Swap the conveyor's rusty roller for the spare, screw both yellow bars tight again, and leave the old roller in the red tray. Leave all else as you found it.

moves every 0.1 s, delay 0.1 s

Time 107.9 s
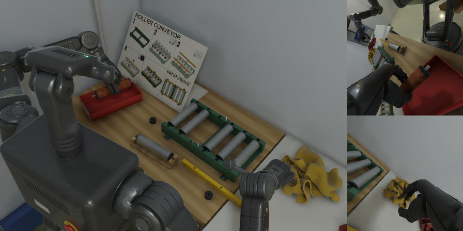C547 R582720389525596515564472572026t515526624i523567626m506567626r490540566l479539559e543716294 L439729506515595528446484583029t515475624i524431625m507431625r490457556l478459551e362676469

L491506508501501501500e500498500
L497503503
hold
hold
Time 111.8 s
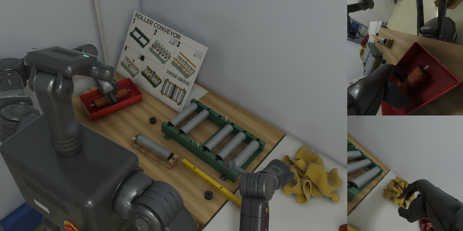C547 R582720389525596515564472572026t515526624i523567626m506567626r490540566l479539559e543716294 L434748511514595529446483583039t515480624i524426626m505425625r490458558l478459552e364682469

L497476493i499500499m501502500l500501503
L496469491500500500500r500499503l500500502e489486497
L496466489t500502500i500499500m500499500r500500502e487484496
L499469486500496499500r500500502l501500502
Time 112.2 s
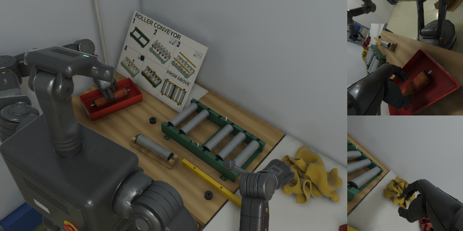C547 R582720389525596515564472572026t515526624i523567626m506567626r490540566l479539559e543716294 L433737508514595529447483583041t515481624i523425625m506426625r490458564l478460557e359677467

L503475484499493498500r500501502
L510483481499488497500l501500502
L515490478500484496500
L519496475500481495500
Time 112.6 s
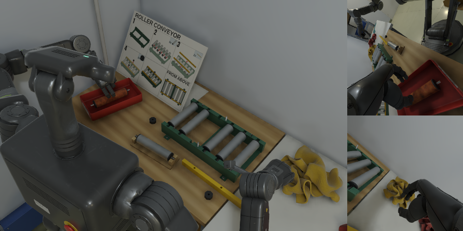C547 R582720388525596515564472572026t515526624i523567626m506567626r490540566l479539559e543716294 L436730501513594531435485575044t515483624i524424625m506424625r490459566l479461559e354674464

L520497474500479494500l500500501
L521498475499479494500
L520498475499478494500
L521499475499478494500
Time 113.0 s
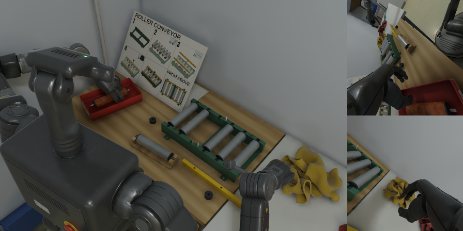C547 R582720388525596515564472572026t515526624i523567626m506567626r490540566l479539559e543716294 L443729492511594534418489557044t515483624i524424625m506424625r490459566l478461559e350674462

L520499475500479494500
L521499474500479494500
L521498474500479494500
L522498474499479494500
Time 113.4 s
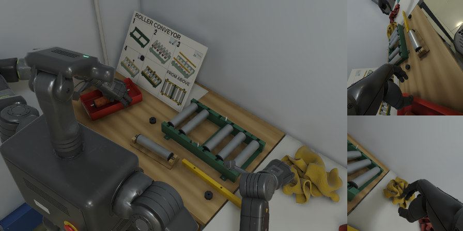C547 R582720388525596515564472572026t515526624i523567626m506567626r490540566l479539559e543716294 L450729483508593537405496532044t515483624i524424625m506424625r490459566l478461559e349674461

L521498475499479495500
L521498476499478495500e519511511
L521498476500478494500e524513513
L522498476500478494500
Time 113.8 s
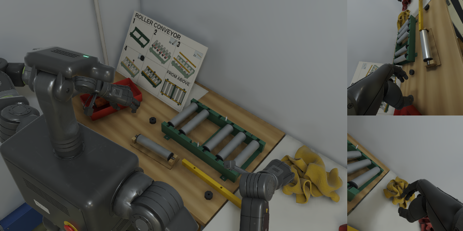C547 R582720388525596515564472572026t515526624i523567626m506567626r490540566l479539559e543716294 L458728473504593537400502505044t515483624i524424625m506424625r490459566l478461559e354678464

L521499476500479494500
L521498476500478494500
L521498476500478494500
L521497475500478494500
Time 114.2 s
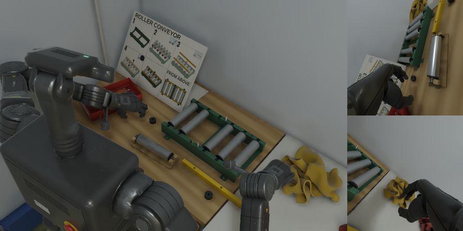C547 R582720388525596515564472572026t515526624i523567626m506567626r490540566l479539559e543716294 L466728464501592538403510477044t515483624i524424625m506424625r490459566l478461559e366685469

L521498476500479494500
L521498476500479495500
L520499476500479495500
L520498475500479495500e568523491
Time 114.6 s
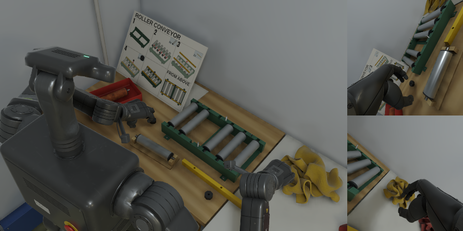C547 R582720388525596515564472572026t515526624i523567626m506567626r490540566l479539559e543716294 L475727455497593538414517451044t515483624i524424625m506424625r490459566l478461559e388697472

L521499474499480495500e570492498
L519499476499483496500e572447510
L514500484500485497500e566419512
L509502490500486498500e556426503
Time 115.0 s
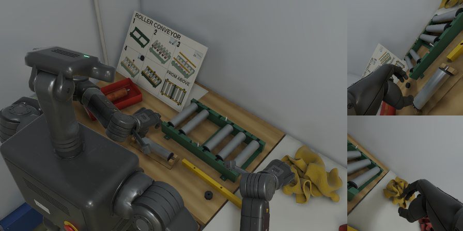C547 R582720388525596515564472572026t515526624i523567626m506567626r490540566l479539559e543716294 L482727445494593536430522433044t515483624i524424625m506424625r490459566l478461559e415695472

L507504492500488497500e543453493
L507508491499490497500e534475489
L505510493499493498500e524487490
L503509496e515492493
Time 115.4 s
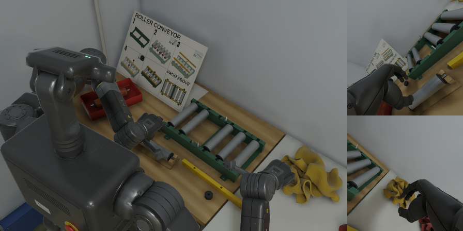C547 R582720388525596515564472572026t515526624i523567626m506567626r490540566l479539559e543716294 L485729442492593536441525423044t515483624i524424625m506424625r490459566l478461559e433674471

L500506499e506496497
hold
hold
hold
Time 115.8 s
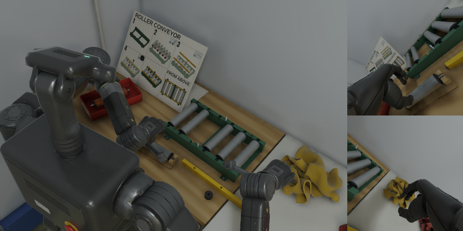C547 R582720388525596515564472572026t515526624i523567626m506567626r490540566l479539559e543716294 L486732441492593535443525422044t515483624i524424625m506424625r490459566l478461559e436672470

hold
hold
hold
L498500501
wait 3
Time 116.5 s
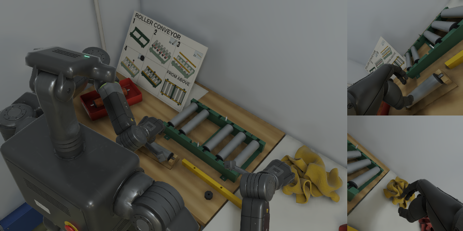C547 R582720388525596515564472572026t515526624i523567626m506567626r490540566l479539559e543716294 L486732441492593535443524422044t515483624i524424625m506424625r490459566l478461559e436672470

L500502500
L500505501
L500512501
L500517501
L499522500
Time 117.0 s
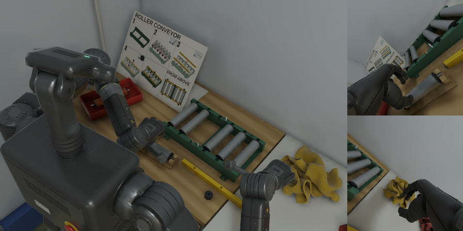C547 R582720388525596515564472572026t515526624i523567626m506567626r490540566l479539559e543716294 L486735441492593535443524422044t515483624i524424625m506424625r490459566l478461559e436673470

L499523500
L499522501500499500500e504511496
L499519501t500497500i500502500m500502500
L500514501t500492500i500507500m500508500
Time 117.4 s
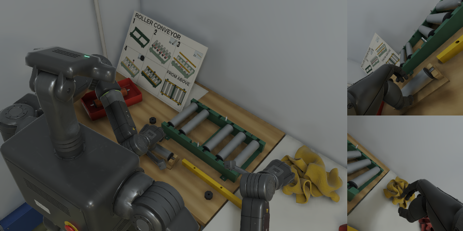C547 R582720388525596515564472572026t515526624i523567626m506567626r490540566l479539559e543716294 L486743441491593535443524421044t515483624i524424625m506424625r490459566l478461559e437679469

L499508500t500488500i500511500m500511500
L499504500t500490500i500511500m500510500
Lt500494499i500501500m500501499l500500499
Lt502480494i499506498m500506496r500500497l501500498
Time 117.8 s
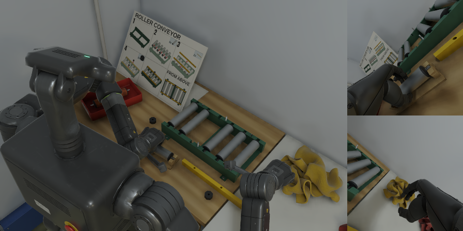C547 R582720388525596515564472572026t515526624i523567626m506567626r490540566l479539559e543716294 L486746441491593535444525421031t515477625i524431626m506431626r490459566l478461559e437680468

Lt504468488i498512496m500512494l501500497
Li498514495m500514494r500500497
Lt503468488i498518495m499519494r500500497l501500498
Ll501500498
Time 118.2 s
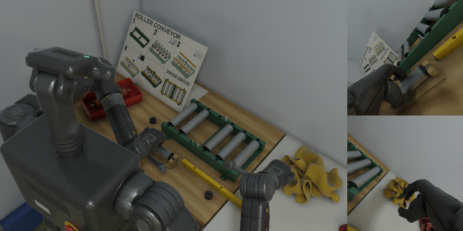C547 R582720388525596515564472572026t515526624i523567626m506567626r490540566l479539559e543716294 L486747441491593535443524421029t515474624i524430625m506430624r490460563l479461557e437681468

L500497501r500500497l500500498
L499494501t504467487l500500498
L499486501m500517494r500499497l500500498
L499476500
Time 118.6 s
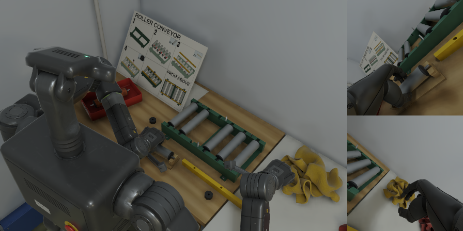C547 R582720388525596515564472572026t515526624i523567626m506567626r490540566l479539559e543716294 L486745441491593535443524421029t516475624i524431625m505431625r490460560l479460554e437680468

L500468500500501500500r500499498l500499498
L501463501500502500500e498476504
L504465502500505501500t502467487r500499498e497473504
L509472504500509502500e495473504
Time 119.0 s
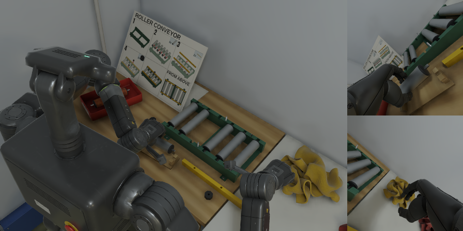C547 R582720388525596515564472572026t515526624i523567626m506567626r490540566l479539559e543716294 L487732442492593535441524423029t516475624i524431625m506431625r490459557l478459552e436672470

L514482506500514502500r500499499l500499499e491477505
L518490508500518503500e488480506
L520495509500520503500e487481506
L521496509500522503500
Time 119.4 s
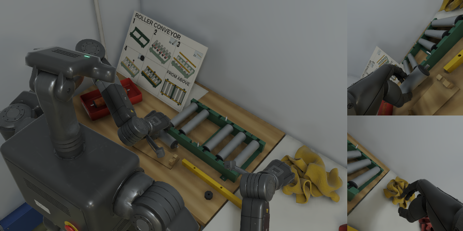C547 R582720388525596515564472572026t515526624i523567626m506567626r490540566l479539559e543716294 L492728444495593536428522434029t516475624i524431625m506431625r490458556l478459551e433665472

L521496509499522503500
L521496508499522503500
L521496509499521503500
L521497509500522503500
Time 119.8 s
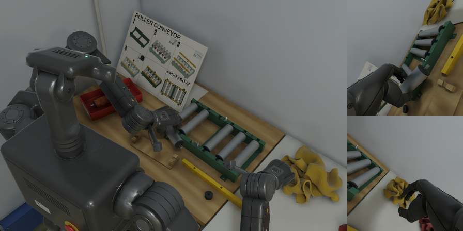C547 R582720388525596515564472572026t515526624i523567626m506567626r490540566l479539559e543716294 L501727447501593536411517458029t516475624i524431625m506431625r490458556l478458551e427660474

L521497509500521503500e490488502
L521497509500522503500e490488502
L521497509499521503500e494487500
L520498509499521503500
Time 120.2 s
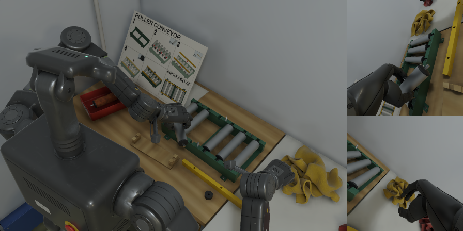C547 R582720388525596515564472572026t515526624i523567626m506567626r490540566l479539559e543716294 L509726450507593535402513484029t516475624i524431625m506431625r490458556l478458551e423656475

L521500509499521503500
L520501508499522503500
L521500509499522503500
L521500508499522503500e516477489
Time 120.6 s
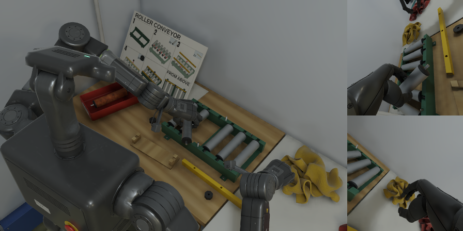C547 R582720388525596515564472572026t515526624i523567626m506567626r490540566l479539559e543716294 L519727454512594531401507516029t516475624i524431625m506431625r490458556l478458551e424650473

L521500508500521503500e520474486
L518500508500519502500e521483487
L517499508500517502500e513502495
L517498508500516502500e506525504
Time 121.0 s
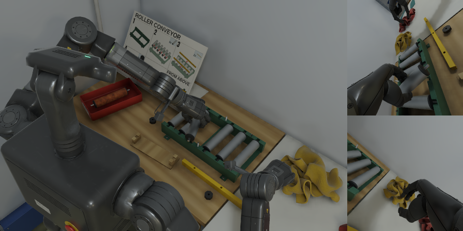C547 R582721388525596515564472572026t515526624i523567626m506567626r490540566l479539559e543716294 L526728457515595527407504537029t516475624i524431625m506431625r490458556l478458551e430644470

L517500507500518503500
L516503507499518503500
L516506507499518502500
L514508505500515501500
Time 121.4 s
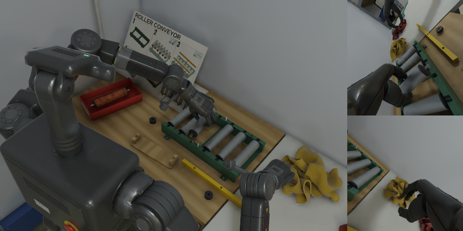C547 R582720389525596515564472572026t515526624i523567626m506567626r490540566l479539559e543716294 L533729460518596522419501559029t516475624i524431625m506431625r490458556l478458551e433660471

L509512503500511501500
L505512501500506500500
L501510501500503500500
L499505501
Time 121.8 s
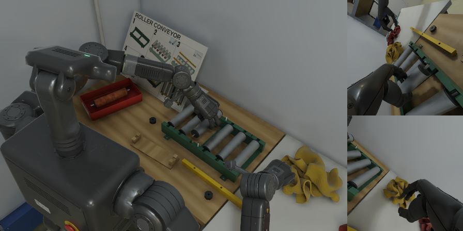C547 R582721388525596515564472572026t515526624i523567626m506567626r490540566l479539559e543716294 L536733461519596520426501567029t516475624i524431625m506431625r490458556l478458551e436667470

hold
hold
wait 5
L498498499
L497498499501501500500
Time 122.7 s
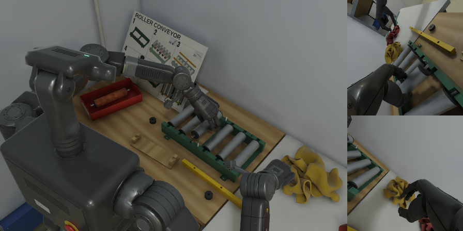C547 R582720389525596515564472572026t515526624i523567626m506567626r490540566l479539559e543716294 L536734461519596520426500567029t516475624i524431625m506431625r490458556l478458551e436669470

L497501499
L497504499501502500500
L498510499
L498514500e502508499
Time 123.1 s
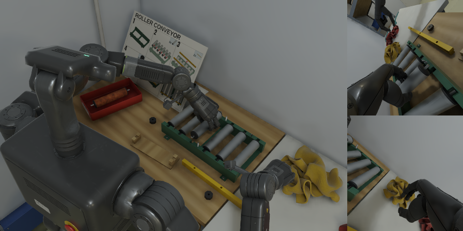C547 R582720388525596515564472572026t515526624i523567626m506567626r490540566l479539559e543716294 L536735461519596521427500568029t516475624i524431625m506431625r490458556l478458551e436669470

L499517500e504509498
L499516500e503509498
L499513499e502509498
L499509499e501507499
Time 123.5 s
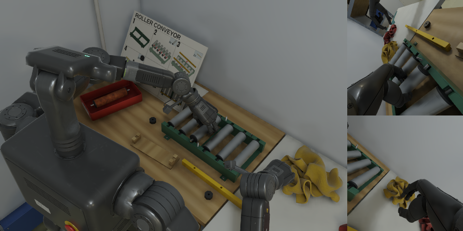C547 R582720389525596515564472572026t515526624i523567626m506567626r490540566l479539559e543716294 L536741461519596521427500569029t516475624i524431625m506431625r490458556l478458551e437672470

L498505499e501504499
L498501500e501501500
hold
hold
